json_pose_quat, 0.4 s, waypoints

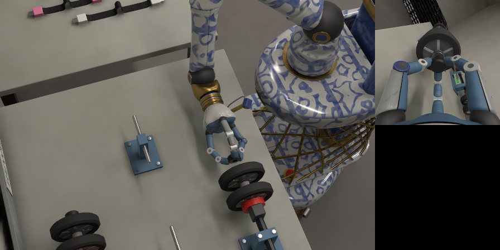R 410 232 83, 5 100 -4, 86 -3 50, 25, tips 0 -21 145, 20 11 145, -15 10 145. Base. Camera 810 806 1537, -20 -43 -88, -93 37 3
{"arm": {"position": [0.410, 0.232, 0.083], "rotation": [0.330, -0.376, -0.613, -0.611], "gripper": 0.025, "thumb": [0.000, -0.021, 0.145], "index": [0.020, 0.011, 0.145], "middle": [-0.015, 0.010, 0.145]}, "base": [0.000, 0.000, 0.000]}

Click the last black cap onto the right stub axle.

{"arm": {"position": [0.409, 0.239, 0.084], "rotation": [0.336, -0.369, -0.603, -0.622], "gripper": 0.038, "thumb": [0.000, 0.018, 0.116], "index": [-0.026, -0.017, 0.094], "middle": [0.028, -0.016, 0.099]}}
